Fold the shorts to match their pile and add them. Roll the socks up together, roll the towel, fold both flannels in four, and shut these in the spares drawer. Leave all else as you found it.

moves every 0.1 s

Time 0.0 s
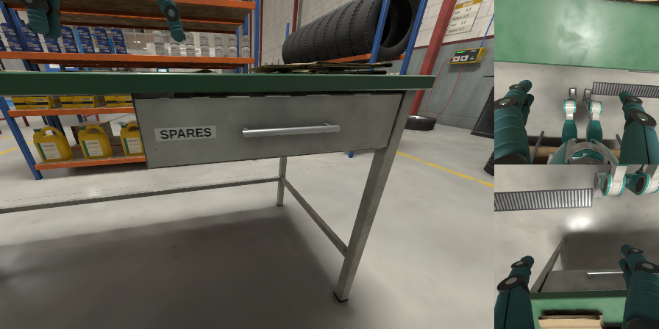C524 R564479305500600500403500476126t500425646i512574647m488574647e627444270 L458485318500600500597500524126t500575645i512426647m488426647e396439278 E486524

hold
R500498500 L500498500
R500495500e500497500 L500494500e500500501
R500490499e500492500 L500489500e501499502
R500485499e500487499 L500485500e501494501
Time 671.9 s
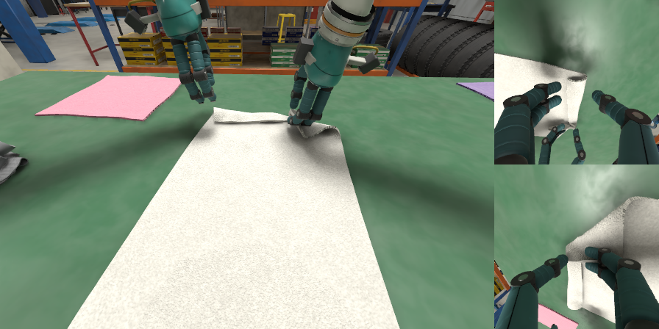C543 R526545335485593534500534406025t500479645i512520646m488521646e594468277 L480534338518598510500490599045t500532645i512470646m488470647e414472282 E500543

hold
hold
Rm500510500
Rm500516502
Rm500516502
Rm500515501
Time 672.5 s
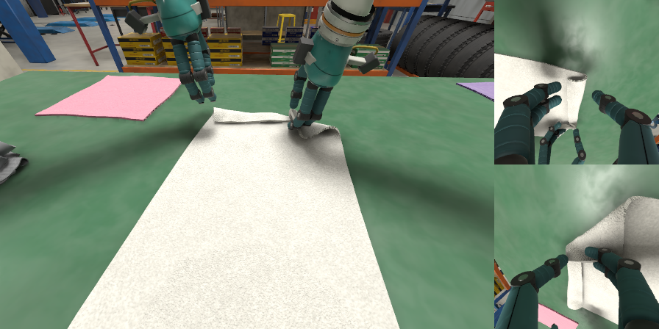C543 R526545335485593534500535406032t500479645i512520646m488535648e594468278 L480534338518598510500490599045t500532645i512470646m488470647e414472282 E500543

Rm500513499
Rm500512498
Rm500509499
hold
hold
hold
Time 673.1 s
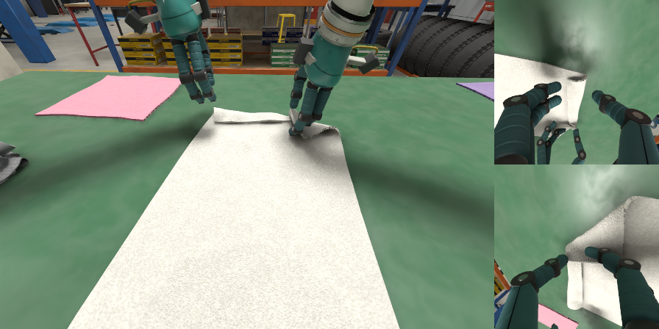C543 R526545335485593534500535406039t500479645i512520646m488549647e594468277 L480534338518598510500490599045t500532645i512470646m488470647e414472282 E500543

L506500502501502501500
L513500503502503502500
L517501503502503503500
L517502503503504503500
L516503503504505503500
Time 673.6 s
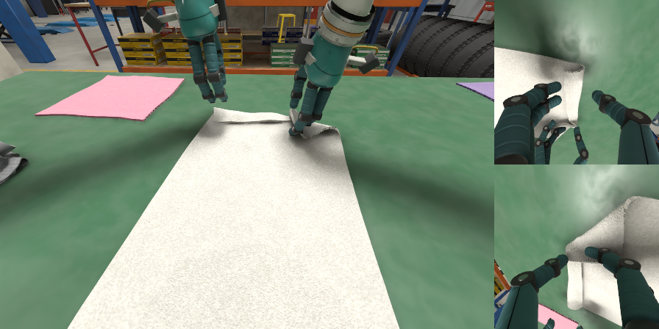C543 R526545335485593534500535406039t500479645i512520646m488549647e593468277 L487535339515598513506486599045t500532645i512470646m488470647e421472284 E500543

L516503504504504503500
R500500499 L515504504503504503500
L513505503503505503500
L510506502504505503500
R500499499 L508507503504505503500
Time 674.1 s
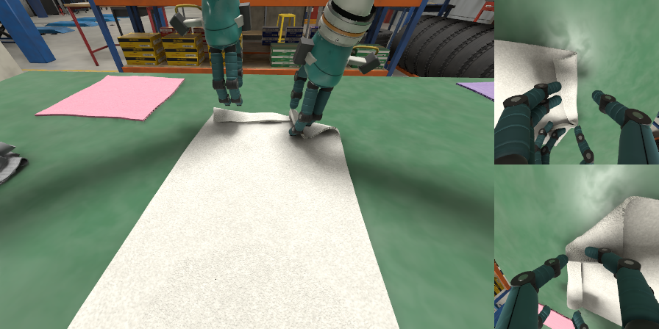C543 R526545335485593534500535406039t500479645i512520646m488549647e594468277 L494537341511598518516480597045t500532645i512470646m488470647e429472285 E500543

L506508502503504502500
L503509502
R500500499 L502511502
L502513502500500500500
R500500498 L501513501
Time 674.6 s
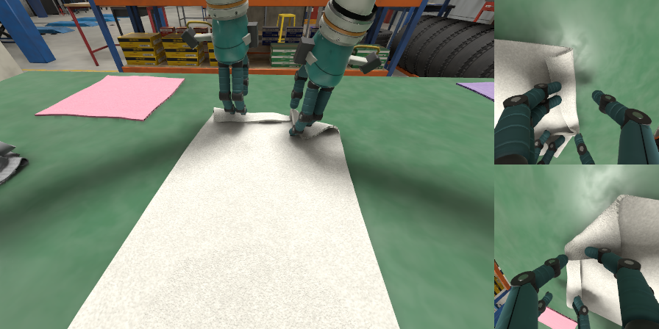C543 R526545334485593534500535406039t500479645i512520646m488549647e594468277 L496543342509597520520478596045t500532645i512470646m488470647e432475285 E500543

L500511501
L500507501
hold
hold
hold
L497500500500499500500
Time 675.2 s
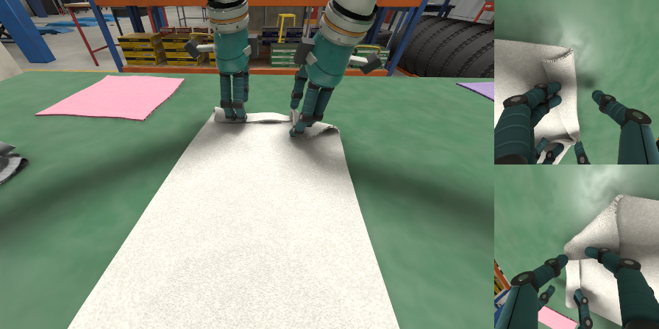C543 R526545334485593534500535406039t500479645i512520646m488549647e594468277 L496546343509597520520478596045t500532645i512470646m488470647e433477285 E500543

R501500500 L494500499500498500500
R502500500 L492500499500497500500
R502500500 L491500499500497500500
R502500500 L491500499500497500500
R503500500 L491500499500497500500
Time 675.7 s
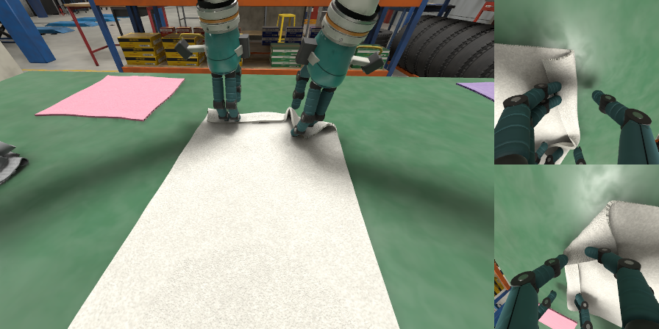C543 R527545334485593534500535406039t500479645i512520646m488549647e595468277 L492546342508597521515478596045t500532645i512470646m488470647e429476285 E500543

R503500500 L490500499500496500500
R502500500 L489500499500496500500
R502500500 L490500499500496500500
R503500500 L490500500500496500500
R503500500 L490500499500497500500
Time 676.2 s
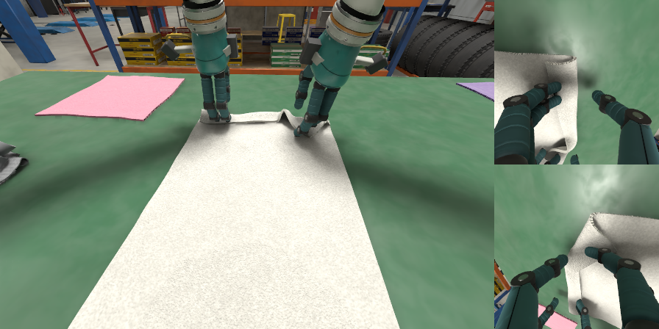C543 R528545334485593534500535406039t500479645i512520646m488549647e596467276 L486546342507597522507478597045t500532645i512470646m488470647e424476284 E500543

R502500500 L490500499500497500500
R502500500 L490500499500496500500
R502500500 L491500499500497500500
R502500500 L492500500500497500500
L493500500
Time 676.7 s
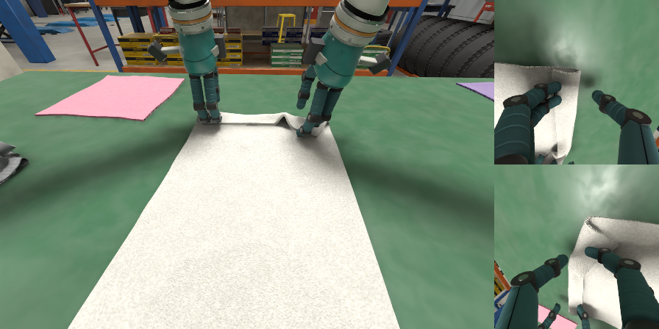C543 R529545334485593534500535406039t500479645i512520646m488549647e597467276 L481546342506597522501478597045t500532645i512470646m488470647e420476283 E500543

R501500500 L497500499500499501500
hold
L501500500
hold
hold
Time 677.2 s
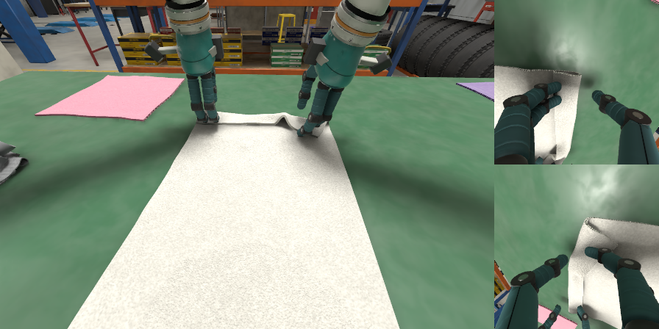C543 R529545334485593534500535406039t500479645i512520646m488549647e597467276 L480546342505597522501478597045t500532645i512470646m488470647e420476283 E500543

R500500501498500500500
R500501501496501499500
R500502501495501499500
R499502500495500499500 L500501500
R500502501495500499500
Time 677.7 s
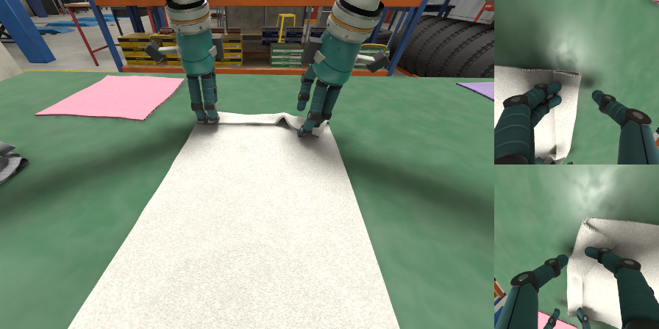C543 R529546334487595527500527404039t500479645i512520646m488549647e595467277 L480546342505597522501478597045t500532645i512470646m488470647e420476283 E500543

R500502501494500499500
R500502501494500498500
R500501502494500498500
R501501502494501499500
R501501502494501499500
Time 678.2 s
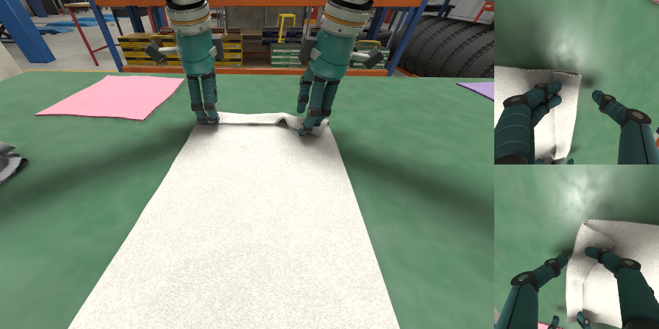C543 R530547334489598516499516401039t500479645i512520646m488549647e590468279 L480546342505597522501478597045t500532645i512470646m488470647e420476283 E500543

R502500503496500499500 L499500500
R503500504498500499500
R507500506 L497501500
R510500508499500500500 L496501500
R512500509 L496500500
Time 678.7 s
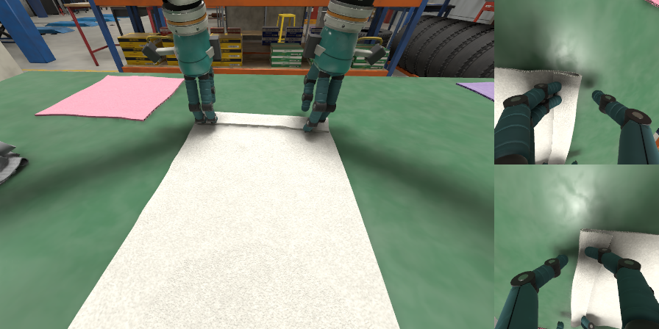C543 R533547338490599512499512401039t500479645i512520646m488549647e589469280 L479547342505597522501478597045t500532645i512470646m488470647e419476283 E500543

R511500508 L496500500
R507500505
Li500500501
hold
hold
R500494500t500503500i500497500m500492500 L500494501t500492500i500508500m500508500
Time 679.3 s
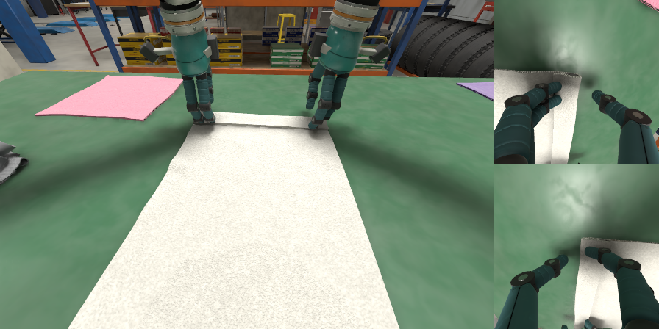C543 R536546339490599512499512401039t500479645i512520646m488549647e589469279 L478546341505597522501478598045t500532645i512470647m488470647e418476283 E500543

R500488500m500488500 L500488501t500489500i500513499m500512500
R500486500i500498500 L500485500t500488500m500512500
R500487500m500488500 L500487499t500495500i500506500m500505500
R500491500501497500500m500488499 L500492500499500499500i500501500
R500497500501495500500m500488499 L501497501498500499500t500496499i500503499m500503499
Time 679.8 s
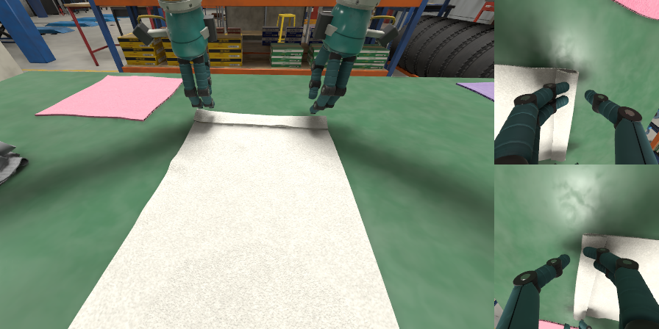C543 R536540339490599512502513401026t500482645i512518646m488532646e590466279 L478540342505598521500479598023t500521645i512481647m488480647e417473283 E500543

R500500500501493501500m500488500 L501499500498500500500t500498500i500501500m500502500
R500500500501491501500m500489500 L501499500498501500500t500496499i500503499m500503499
R500500500501490501500t500502500i500499500m500501500 L501500501498501500500t500493497i500506498m500506498
R499500501501490501500t500507498i500495499m500499499 L501500500498501500500t500499500i500501500m500501500
R500500501502490501500t500499500i500501500m500499500 L501500500498501499500t500502501i500498501m500499501
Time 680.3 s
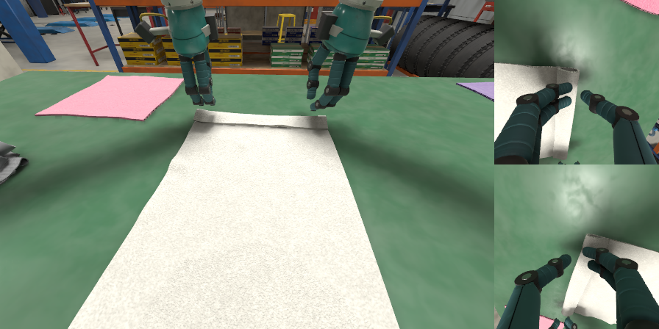C543 R536540339486598512519515403018t500485645i512516646m488524646e592467278 L479540341506598517502482598013t500515644i512485645m488485645e419473283 E500543

R499500501502489501500t500503499i500498499m500494499 L501500501498500499500
R499501501501489501500t500496501i500502501m500498501 L502501500497500500500i500498501
R499501501501489501500m500496501 L503500500497501500500
R499500501502489501500 L503500501498501499500
R499500501502489501500m500497500 L503500500498501499500
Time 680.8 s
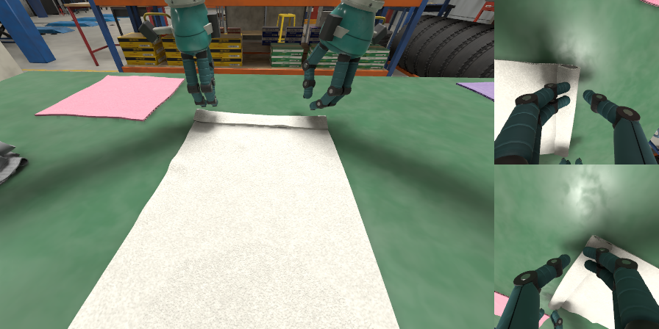C543 R535540340482598512539519410019t500482645i512517647m488519647e593468278 L480540342507599513503487599018t500518645i512483647m488483647e421473284 E500543

R498501501502488501500 L503500500497500500500
R498501501502488501500 L503500500497500500500
R498501502502489501500 L504501500497501499500
R498501502501489501500 L504501500
R498501501501488501500 L503501501498501500500
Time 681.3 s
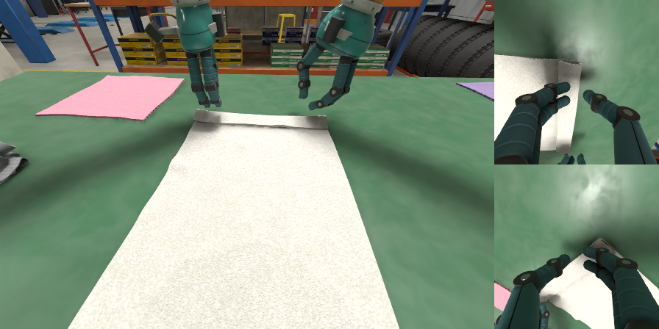C543 R534541341477597510558522421019t500482645i512517647m488518647e592469278 L482540342508599508504492600018t500518645i512483647m488483647e424474285 E500543

R498501501502488501500 L503500501497501500500
R498501502502488501500 L504500500497500500500
R498501502502488502500 L504501500497500500500
R498501501502488502500 L504501500497501499500
R498501502502488501500 L504501500498501499500
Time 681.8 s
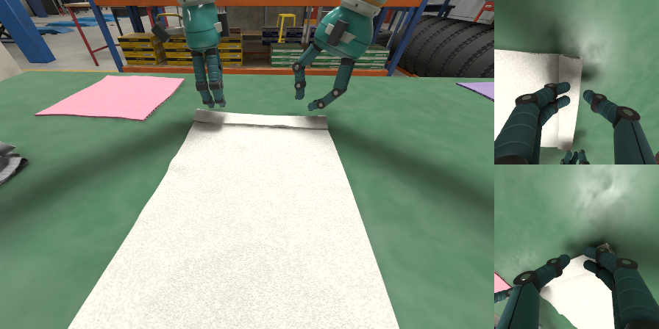C543 R533541342473596508574526438019t500482645i512517647m488518647e592471278 L484541342509600502505498600018t500518645i512483647m488483647e429474285 E500543

R498501502502488501500 L503501501498501500500
R498502501501488501500 L503501501497501500500
R499502501501489501500 L503500500497500499500
R498502501502489501500 L503500500498500499500
R498502501502489501500 L502501500498501500500
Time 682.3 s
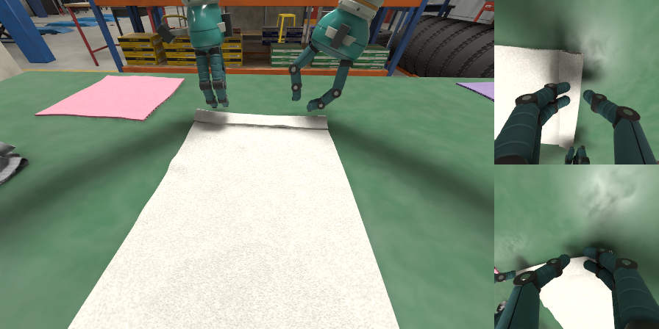C543 R531542342470595505585529457019t500482645i512517647m488518647e590473279 L486541342510599497506502600018t500518645i512483647m488483647e433475286 E500543

R499502501502489501500 L502501500497501500500
R500502502502489501500 L503501501
R499501501501489501500 L502501501498500499500
R499501501501490501500 L501501500497501499500
R499502501502490501500 L501501500
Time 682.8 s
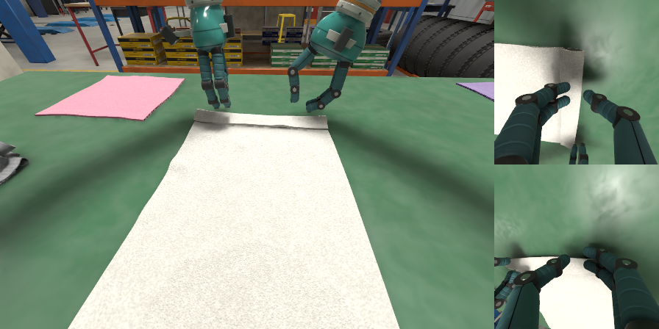C543 R531543343467594501592532476019t500482645i512517647m488518647e588475279 L487542342511599492508507599018t500518645i512483647m488483647e437475286 E500543

R500503501502490501500 L501501500498501500500
R500503500501491500500 L501502500
R500503500501494500500 L500504500498500500500
R499505500501496500500 L499506500
R500510500 L500509500
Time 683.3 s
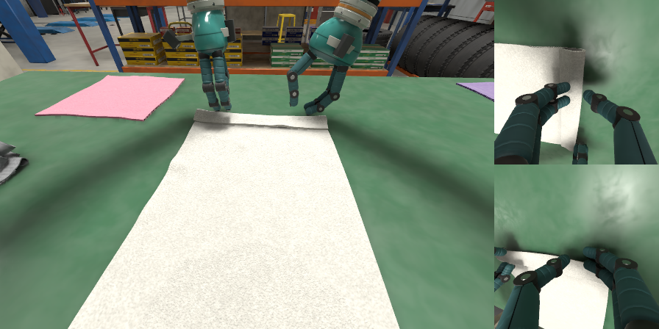C543 R531546343467594499594533489019t500482645i512517647m488518647e586477280 L487544342511599489508510599018t500518645i512483647m488483647e440476286 E500543

R500513500 L500513500
R500514500 L500514500
R500513500 L500513500
R500511499 L500508500
Ri500504501 L500504501
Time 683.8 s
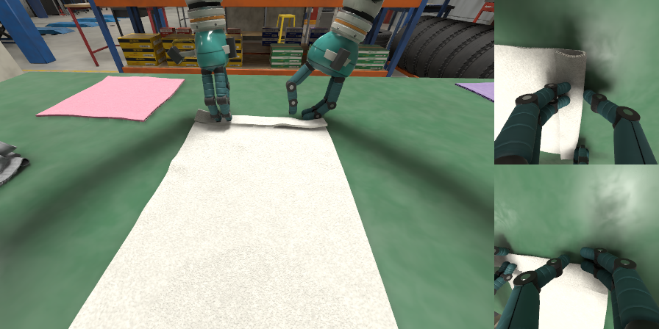C543 R531550343467594499594533489015t500482645i512513645m488513644e584480280 L487549342511599489508510599018t500518645i512483646m488483647e443479285 E500543

Ri500505502m500506502
Ri500507503m500507503
R498506499i500508504m500508504
R499501499i500509504m500509504 Li500499501m500499500
R499494499i500509504m500510504
R501488500i500509503m500510504
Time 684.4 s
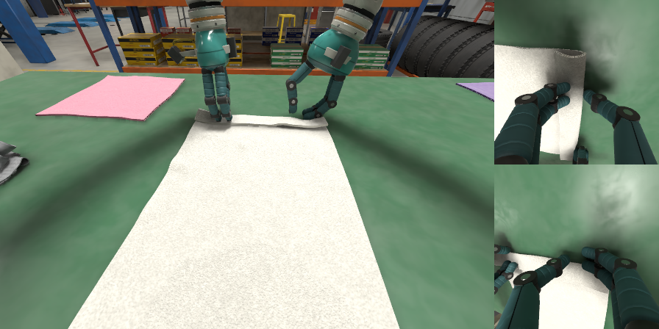C543 R531549343467594499594533489018t500482645i512517647m488516646e585479280 L487549342511599489508511599019t500518645i512483646m488483646e443479285 E500543

R502483501
R501483501500500501500i500499499m500501500
R501488500499501500500i500496498m500496498
R500493500498505499500m500495498
R500497500497509499500i500497499
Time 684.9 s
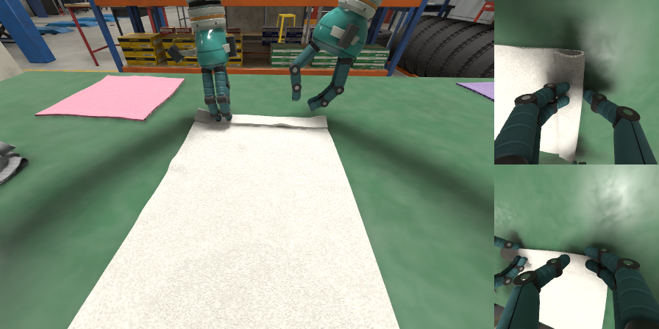C543 R532542343467594499593532485021t500482645i512519647m488520647e587475280 L487549342511599489508510599019t500518645i512482647m488482646e443479285 E500543

R500499500497512498500m500498499
R499499500496514497500
R499499500496515497500
R500500500496515498500 L500503500
R500500500496515498500 Li500501501
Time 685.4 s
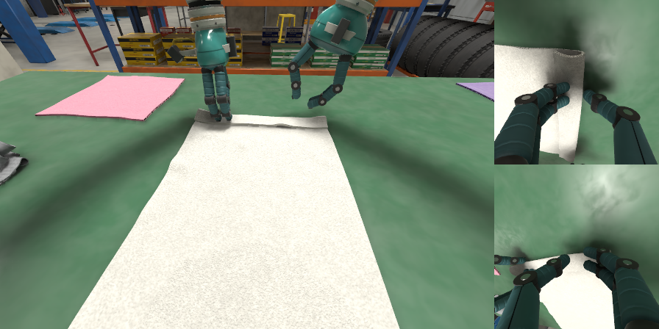C543 R532541343471596500587527459019t500482645i512518646m488518646e586473280 L487549342511599489508510599019t500518645i512482647m488482646e443479285 E500543

R499500500496515497500e497493502
R498500499496515497500 Lm500501501
R499500499495516497500
R499500499495516497500
R498500500496515497500
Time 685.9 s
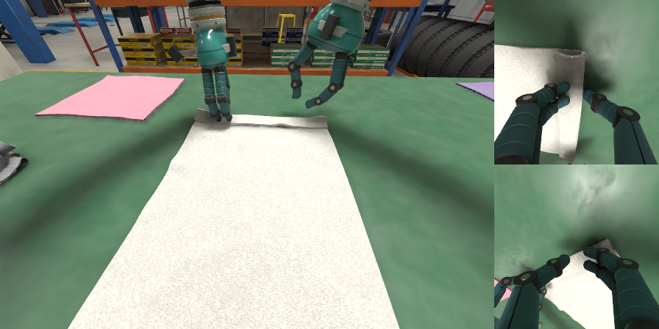C543 R531541342476597500572518433019t500482645i512518646m488518646e585471281 L487549342511599489508510599019t500518645i512482647m488483647e443479285 E500543

R498500499496515498500 Li500501500
R498500499495516498500
R498500499495515497500 Lm500500499
R498500499496515497500
R498500499496515497500
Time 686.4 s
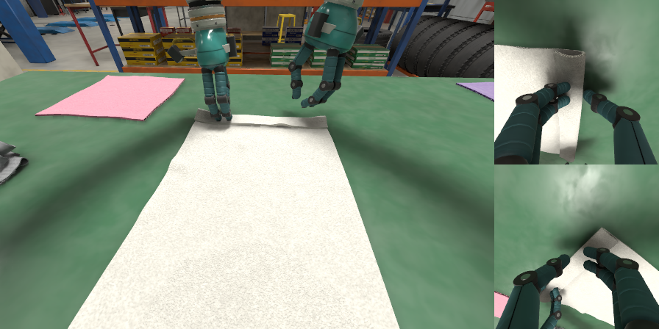C543 R530540341480598498549508413019t500482645i512518646m488518646e582469282 L487549342511599489508510599018t500518645i512483647m488483647e443479285 E500543

R497500499496515497500
R497500499496515498500
R498500499496514498500
R497501499496513497500
R496500498496513497500
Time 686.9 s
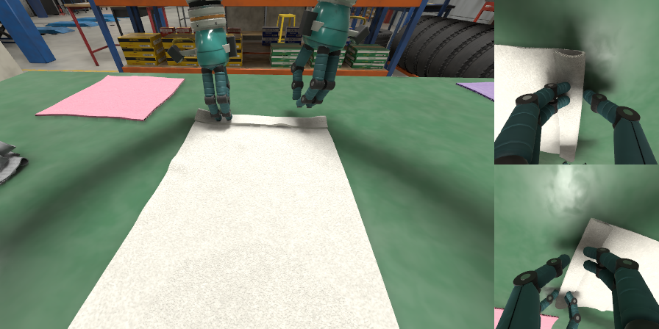C543 R529541340484599495524499403019t500482645i512518646m488518646e579468283 L487549342511599489508510599018t500518645i512483647m488483646e443479285 E500543

R496500498496513498500
R497500499497513498500
R498501499497512498500 Li500500499
R497501499497510498500 Lm500499500
R497501499497510498500
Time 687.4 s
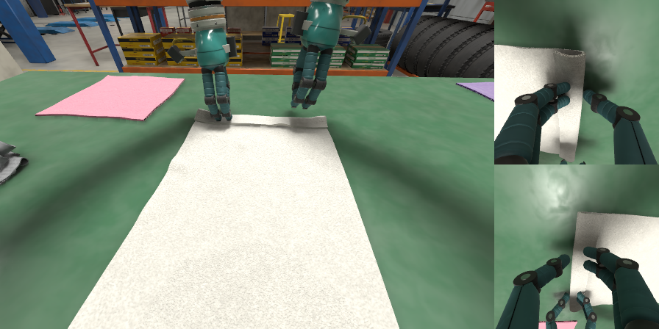C543 R527541339487599493500493400019t500482645i512518646m488518646e576468284 L487549342511599489508510599019t500518645i512482646m488483646e443479285 E500543

R497500499497509499500
R498500499498505499500 Li500499501
R499500500 Lt500497499i500501500m500503499
Lt500494498i500503500m500505499
hold
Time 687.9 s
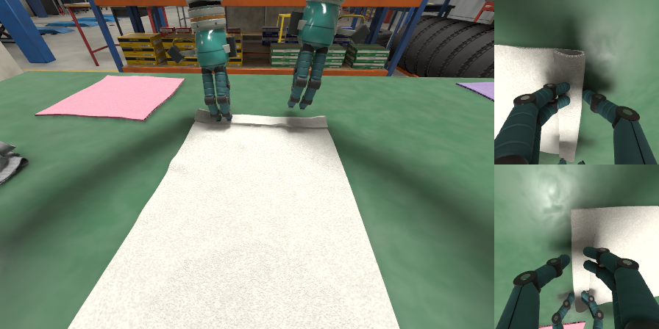C543 R526540339488599491492490401019t500482645i512518646m488518646e574468284 L487549342511599489508510599016t500516644i512482646m488484646e443479285 E500543

hold
hold
R500506500 Lt500500501m500501500
R500511501 Lt500501501i500501500m500500501
R500514501
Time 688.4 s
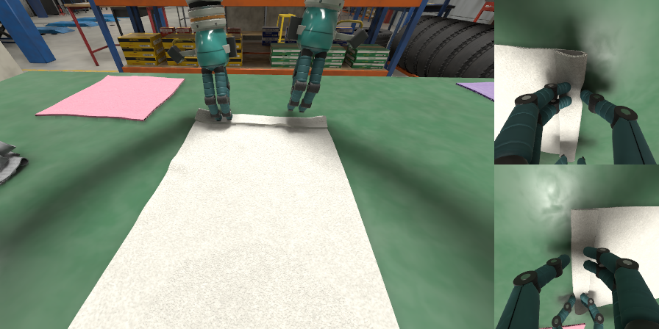C543 R526543339488599491492490401019t500482645i512518646m488518646e573469284 L487549342511599489508510599013t500514644i512483646m488486646e443479285 E500543

R500515501 Lt500501500
R500515501 Li500500501
R500512501 Lt500501501m500499500
R500507500
hold
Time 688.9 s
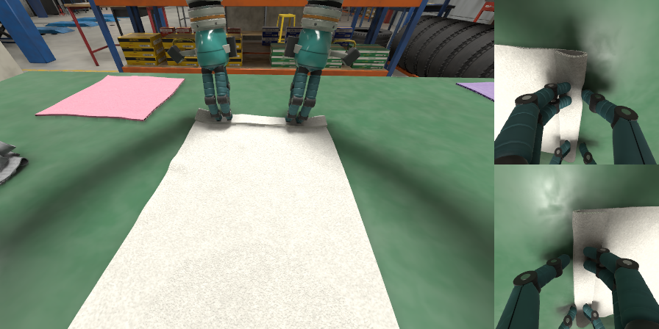C543 R526549339488599491492490401019t500482645i512518646m488518646e572473284 L487549342511599489508510599014t500516645i512483646m488485646e443479285 E500543

hold
hold
Rt500504500i500496500m500496500 L500502499t500498499i500502500m500501500
R500501498 L500502498t500491496i500507498m500507498
R500501497t500505500m500496500 L499502497t500483492i500512495m500513495
R500501498t500505500i500496500m500496500 L499501497t500479489i500516493m500516493
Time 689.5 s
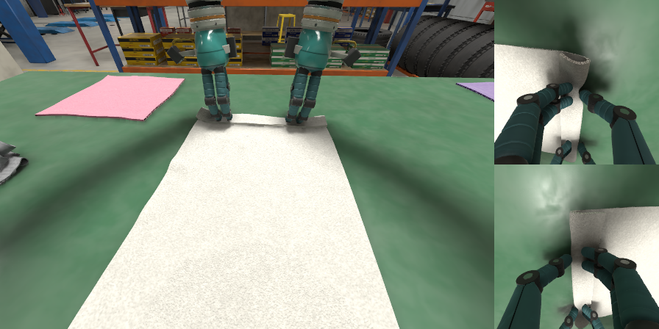C543 R526549339488599491492490401012t500485645i512514646m488514646e573473284 L487549341511599489508510599006t500511643i512488645m488488645e441479285 E500543

R500501498t500504500i500496500m500496500 L499501498t500482491i500514495m500515493
R500501498t500504500m500496500 L500501498t500486493i500509497m500515494
Rt500505500i500497501m500496500 Lt500491496i500508498
R501501500i500497501m500496500 Lt500491496i500507498m500511496
Rt500505500i500497501m500496500
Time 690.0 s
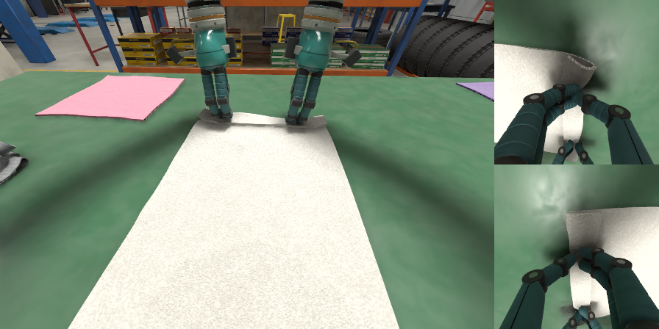C543 R526549338488599491492490401002t500491646i512510646m488509646e573473284 L487549340511599489508510599000t500502640i512496642m488495643e440479285 E500543

Rt500505500i500495500m500495500 Lt500490495i500508497m500511495
Rt500506500i500495500m500495500 Lt500489495
Rt500506500i500494500m500495500 Lm500512495
Rt500506499i500497500m500494500 Li500509496
Rt500507497i500495498m500496498 Lt500488494
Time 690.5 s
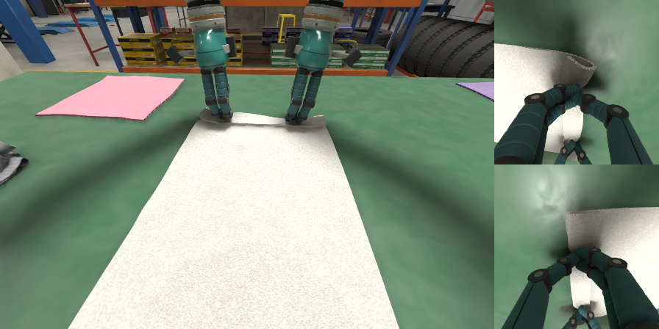C543 R526549338488599491492490401000t500496647i512507648m488505647e573472284 L487549340511599489508510599000t500501641i512497643m488495644e440479285 E500543

Rt500515492i500488495m500489495 Lm500513494
Rt500522487i500482491m500483491 Li500509496
Rt500523485i500481490m500482490 Lt500488493i500510496
Rt500521487i500482491 Lt500487493m500513494
R501501501501501500500 Li500510495
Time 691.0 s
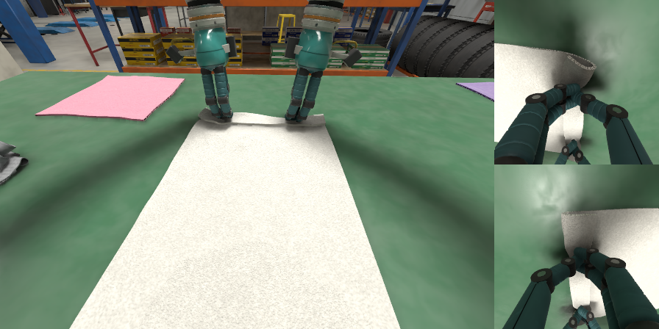C543 R526549338488599491492490401000t500502644i512504646m488501646e574473284 L487549340511599489508510599000t500501641i512497644m488496644e440479285 E500543

R501499500503501500500 L499501499503500500500i500510495
R500497498506500500500t500519488 L499498497506500500500i500511495m500513494
R500494497508500499500 L498495496508500500500t500487492m500513494
R500492496509500499500 L498494496509500499500t500487492
R499491496509500500500 L499493496509500499500t500486492i500510495m500513494
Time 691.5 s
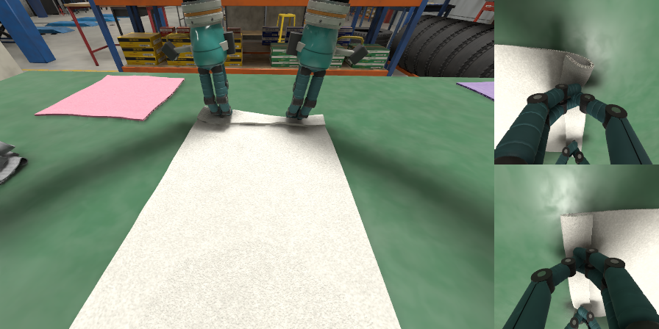C543 R526546336489599502491501400000t500502644i512503646m488501646e581468283 L487546339512599501509498600000t500500641i512499643m488497644e429477285 E500543

R500493496509500500500 L500493495509500499500
R500494496508500500500 L500493496508500499500i500510495
R500495497507500500500 L499494497506500499500i500511495m500512494
R500497498t500493502i500501501m500503501 L500497498504500499500
hold
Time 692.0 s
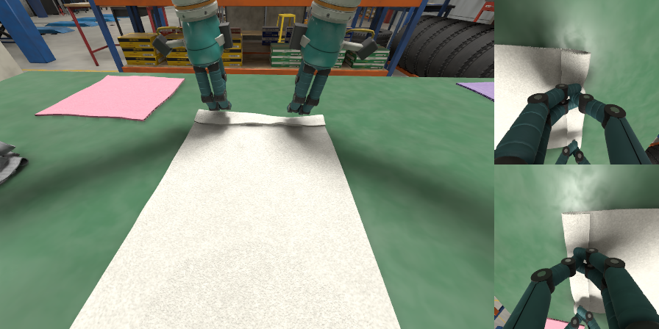C543 R526543335489598516491515402000t500501644i512504646m488502646e587464281 L487543337513598514508485598000t500499641i512499644m488500644e421475284 E500543

Lt500487492
hold
R500500500t500498500
Rt500497500 Lt500492496i500506497m500507497
Lt500498499i500501499m500502499
Rt500498500i500500499 Lt500505502i500496502m500497502
Rt500499500i500499499 Lt500506502i500495502m500496502
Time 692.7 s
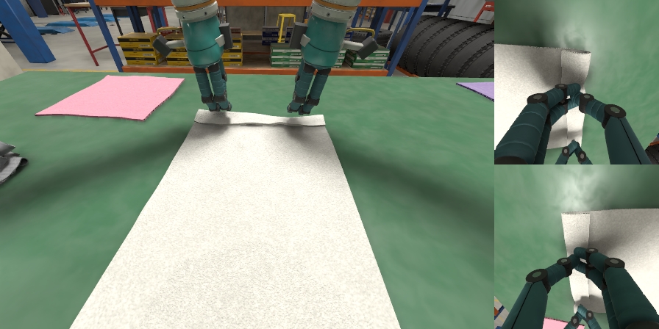C543 R526543335489598516491515401000t500496644i512504646m488502646e587464281 L487543337513598514508485598000t500500642i512497644m488498645e421475284 E500543

Rm500501500 Lt500506502
Lm500497501
Rt500499500m500502500 Lt500505502i500496502
R500501501499500500500t500493501i500506501m500508502 L500500501499500500500t500511503i500490503m500491502
R500500502497500500500t500481502i500515501m500520502 L501500501497500500500t500523503i500482502m500480502
R500500503496500500500t500475502i500521501m500524502 L501500502496500500500t500527502i500481501m500474502
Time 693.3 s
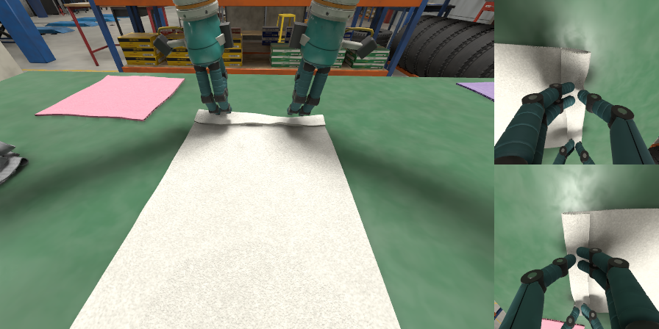C543 R526543335489599513491512401009t500486645i512511647m488513647e586465281 L487543338513598511508488599012t500515645i512486647m488487647e422475284 E500543

R501501504496500500500t500478500i500520500m500521500 L501501502495500501500t500521500i500481500m500479500
R501501504495500500500t500488500i500514500 L501501502495500501500t500512500
R500501504495500501500 L501501503495500501500t500505501i500493500m500495500
R500501504495500501500t500499500m500502500 L501501503495500500500t500501501m500499500
R501502503495500500500i500501500 L500501502495500500500
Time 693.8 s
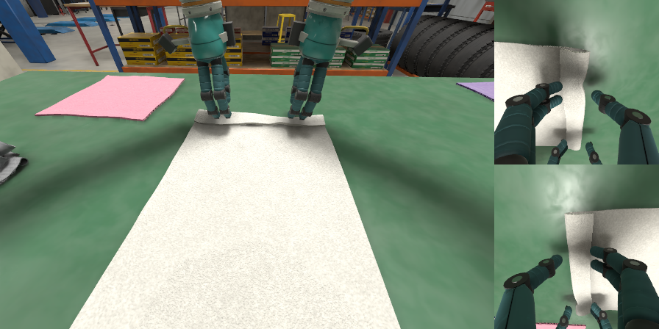C543 R526543337488599503491502400042t500470645i512528647m488529647e582467282 L487544339513599502509497600043t500531645i512471647m488471647e428476285 E500543

R501502503495500500500 L500501502495500501500t500499500
R500502502495500500500 L500501502494500501500t500499500i500501500
R500502502495500500500t500501500m500499500 L501502501494500500500
R500502502494500500500 L501502501495500501500t500499500m500501499
R500502502495500500500 L501502501495500501500
